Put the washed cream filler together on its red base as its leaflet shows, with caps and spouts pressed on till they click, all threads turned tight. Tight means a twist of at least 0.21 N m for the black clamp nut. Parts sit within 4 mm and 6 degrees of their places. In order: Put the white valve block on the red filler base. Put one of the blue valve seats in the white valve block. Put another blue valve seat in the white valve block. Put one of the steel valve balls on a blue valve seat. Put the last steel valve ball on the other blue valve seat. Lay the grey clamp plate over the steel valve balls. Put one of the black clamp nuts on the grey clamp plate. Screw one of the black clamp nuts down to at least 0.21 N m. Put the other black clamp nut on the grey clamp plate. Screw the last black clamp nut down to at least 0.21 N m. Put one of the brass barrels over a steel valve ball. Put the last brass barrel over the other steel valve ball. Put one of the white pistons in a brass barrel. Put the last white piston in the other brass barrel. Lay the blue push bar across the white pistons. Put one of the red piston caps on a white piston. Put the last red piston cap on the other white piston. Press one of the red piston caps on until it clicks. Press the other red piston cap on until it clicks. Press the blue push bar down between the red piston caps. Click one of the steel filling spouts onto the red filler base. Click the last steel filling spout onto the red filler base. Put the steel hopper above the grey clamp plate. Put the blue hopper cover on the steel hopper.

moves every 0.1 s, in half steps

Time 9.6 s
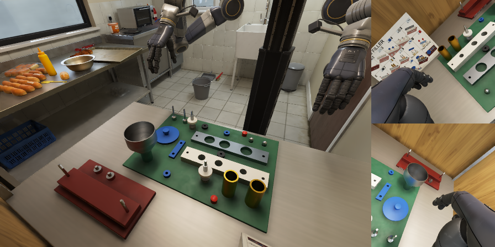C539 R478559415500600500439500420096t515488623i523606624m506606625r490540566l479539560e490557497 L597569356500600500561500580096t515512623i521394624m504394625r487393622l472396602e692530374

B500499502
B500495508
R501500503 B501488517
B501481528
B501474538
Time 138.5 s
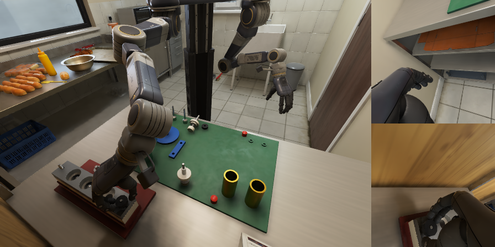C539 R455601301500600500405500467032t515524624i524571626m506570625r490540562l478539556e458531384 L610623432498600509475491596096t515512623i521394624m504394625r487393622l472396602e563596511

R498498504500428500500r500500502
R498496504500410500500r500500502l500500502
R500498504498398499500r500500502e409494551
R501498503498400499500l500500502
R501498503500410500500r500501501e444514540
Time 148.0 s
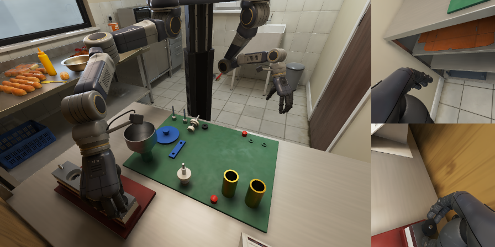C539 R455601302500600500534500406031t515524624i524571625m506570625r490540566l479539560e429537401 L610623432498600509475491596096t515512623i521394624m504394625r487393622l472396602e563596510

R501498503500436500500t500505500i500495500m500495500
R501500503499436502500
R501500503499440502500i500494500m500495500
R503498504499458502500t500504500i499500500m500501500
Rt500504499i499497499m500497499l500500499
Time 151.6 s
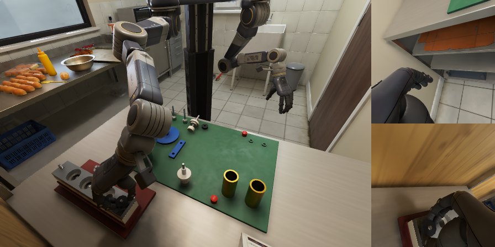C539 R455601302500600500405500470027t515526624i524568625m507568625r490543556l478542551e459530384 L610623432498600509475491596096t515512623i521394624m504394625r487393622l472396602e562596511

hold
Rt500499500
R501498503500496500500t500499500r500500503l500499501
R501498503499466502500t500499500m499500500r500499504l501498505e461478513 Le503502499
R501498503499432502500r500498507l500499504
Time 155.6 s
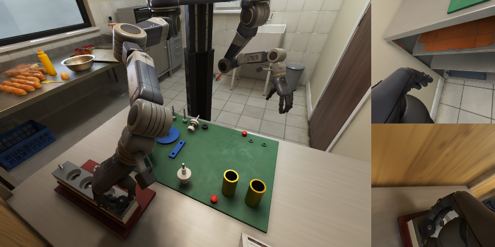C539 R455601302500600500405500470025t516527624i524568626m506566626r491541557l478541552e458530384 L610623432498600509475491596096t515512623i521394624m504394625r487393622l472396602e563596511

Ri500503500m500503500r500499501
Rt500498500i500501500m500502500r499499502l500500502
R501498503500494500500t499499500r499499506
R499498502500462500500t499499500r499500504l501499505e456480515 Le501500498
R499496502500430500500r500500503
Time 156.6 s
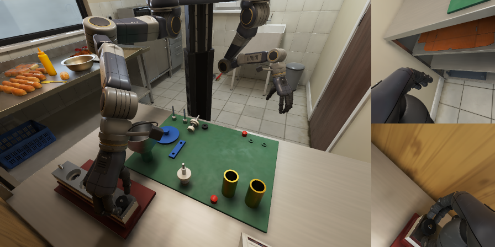C539 R455601302500600501474501403032t515523624i524571626m506570626r490540565l479539559e433527397 L610623432498600509475491596096t515512623i521394624m504394625r487393622l472396602e563596511

R499498502498432499500e473536522
R499498502500438500500
R501498503500440500500
R501498503500438500500
R501498503499436502500
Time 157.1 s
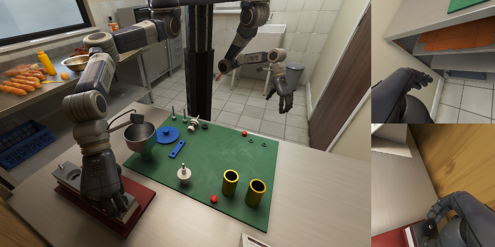C539 R455601302500600501533500406032t515523624i524571626m506570626r490540566l479539559e429539401 L610623432498600509475491596096t515512623i521394624m504394625r487393622l472396602e563597510

R501498503499436502500t500505500i500494500m500494500e536524476
R499498502499436502500
R501500503500444500500t500505500i500497500m500500499
R503500506500470500500t500504500i499500499
Rt500504499i499496499m500495499
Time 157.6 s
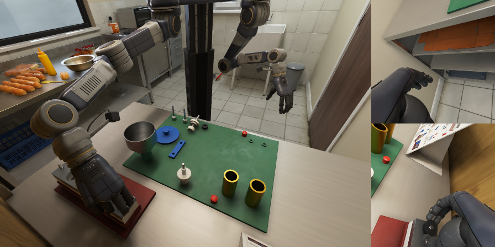C539 R455601302501600500573500431025t515528625i524567626m506568625r490540566l479539559e441542393 L610623432498600509475491596096t515512623i521394624m504394625r487393622l472396602e563596511

R498496504t501510497i499493498m500491498r500501498l500500498
R499498502499500502500t501511497i499492499r500500497
Rt501512496i499492498m500491497r500500497l501500497
R498498504500510500500t500513496r500500497
R498498504500532500500r500500497l501500498
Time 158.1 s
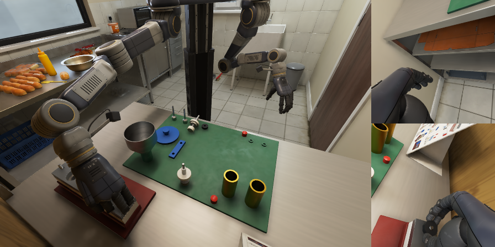C539 R455601302500600500572500430021t515529624i524564625m506566625r490540562l479539556e439542394 L610623432498600509475491596096t515512623i521394624m504394625r487393622l472396602e563596511

R498496504499552502500t501515496i499493498m499491497r500500497l500500498e445494539
R498496504499562502500r500500497l500500498
R498498504500566500500l500500498e466466525
R498498504498564499500i499492498r500501498l500501498
R498496504498562499500
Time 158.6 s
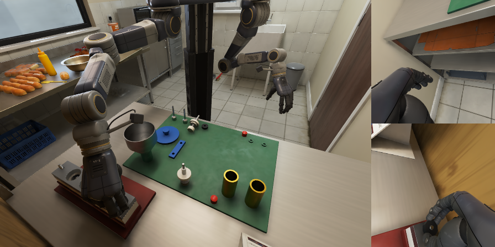C539 R455601302500600500525500403021t515530624i524565625m506566626r491540558l479540553e429536401 L610623432498600509475491596096t515512623i521394624m504394625r487393622l472396602e563596511

R498496504500562500500
R498498504500562500500m500490496r499501499l500501499e519450481
R498498504500568500500
R498498504502576501500
R498498504502590501500r500501499l500501499e562482456
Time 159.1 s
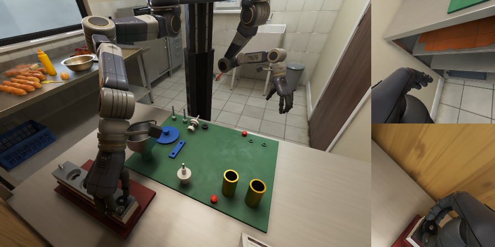C539 R456601302501600500465500406021t516530624i524565625m506566625r490541557l478541552e434526396 L610623432498600509475491596096t515512623i521394624m504394625r487393622l472396602e562595511

R498498504501602503500
R498496504501600503500e590512451
R497496505501590503500t499512496i499493498m500492497r500501499
R499496506502574501500t500508498i499495499m500494498
R499496506500542500500t500502500i500499500m500499500r500500501
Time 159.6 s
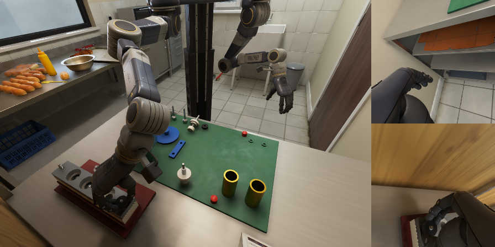C539 R455601301500600500407500464021t516529624i524564625m507566625r490543556l478542551e456529384 L610623432498600509475491596096t515512623i521394624m504394625r487393622l472396602e563595511

Rt500499500i500501500m500501500r500499501
Rt500499500i500503500m500503500
Rt500498500i500504500m500504500
Rt499498500i500504500
hold
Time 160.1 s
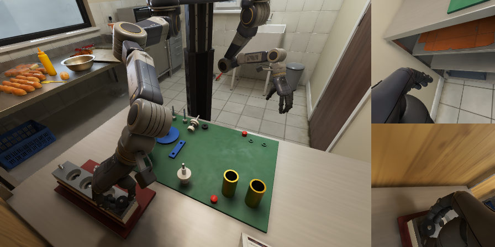C539 R455601302500600500405500470029t517525625i525569626m507570626r490542557l478542551e458530384 L610623432498600509475491596096t515512623i521394624m504394625r487393622l472396602e563595511

R502498501500500500500
R501498503t500499500r500500502l500499501
Rt499499500i499500500r500498503l500498504
R501498503500488500500r500499506l501498506
R501498503500454500500t499499500r500499504l500499504e450474516 Le501504498
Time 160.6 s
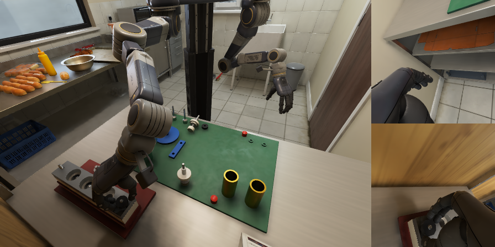C539 R455601302500600500406500467031t516524625i524570626m507570626r490540560l478540555e457530384 L610623432498600509475491596096t515512623i521394624m504394625r487393622l472396602e563595511

R499498502500424500500l500500503
R497498505500408500500r500500502l500500502
R500498504500398500500r500500502e413486551
R501498503498402499500r500500502
R501498503498414499500r500500502l501500501
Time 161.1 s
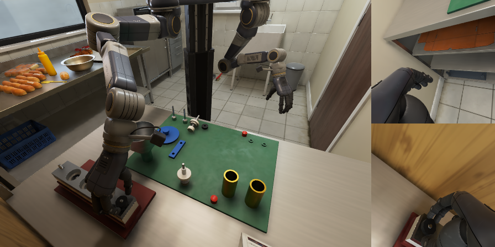C539 R455601302500600500461500408032t515524625i524570626m507570626r490540564l478540558e435524395 L610623432498600509475491596096t515512623i521394624m504394625r487393622l472396602e563596511

R502496501498426499500r500500502
R499498502498434499500
R499498502500438500500l500499501e486544513
R499498502500440500500
R501498503500438500500
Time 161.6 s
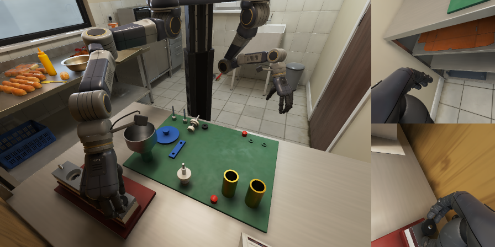C539 R455601302500600500523500403032t515524625i524570626m507570626r490540566l479539560e429535401 L610623432498600509475491596096t515512623i521394624m504394625r487393622l472396602e563596510

R501500503499436502500t500501500i500498500m500499500
R501500503499436502500t500506500i500494500m500494500
R501498503499436502500i500494500
R503498504499448502500t500505500i500499500m500494500
R503498506500472500500t500502499i500496499m500498499
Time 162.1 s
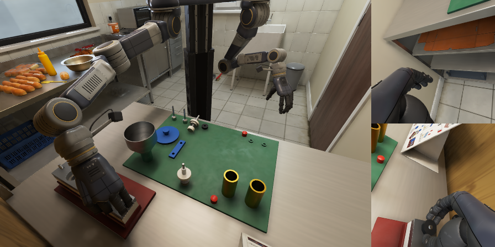C539 R455601301500600500571500430024t515528625i524567626m506566626r490540566l479539560e439542394 L610623432498600509475491596096t515512623i521394624m504394625r487393622l472396602e563596510

R501498507500504500500t501508498i499494498m500497498r500500498l500500498e494492503
R499498506501536503500t502514496i499491498m500494497r500500497l501500497
R499498506499556502500t502517495i499491498m499492497r500500497
R500498504497564501500t503516495i499490497m499490496r500500497l501501497
R503496504500566500500i498489497r500500497
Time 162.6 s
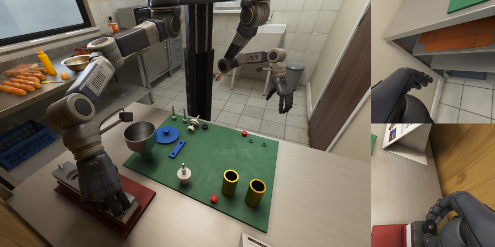C539 R455601302500600500545500411021t514530624i525567626m506566625r490540563l479539556e431540400 L610623432498600509475491596096t515512623i521394624m504394625r487393622l472396602e563596511

R503496504500564500500r500500497l500500498e485452508
R501496503499562502500m500491497r500500497l500500498
R500496504499560502500
R502496505498562499500r500501497l500501498
R502496505500570500500e529474475
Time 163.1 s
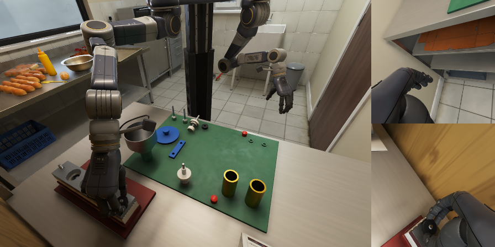C539 R455601302501600500488500401021t514530624i524566626m506566625r491540559l479540553e431528399 L610623432498600509475491596096t515512623i521394624m504394625r487393622l472396602e563596511

R503496504500580500500
R501498503499594502500t503515496r499501499l500501499
R501496503499602502500
R501496503500598500500e594512448
R501498503500590500500m500493497r500501499l500501499
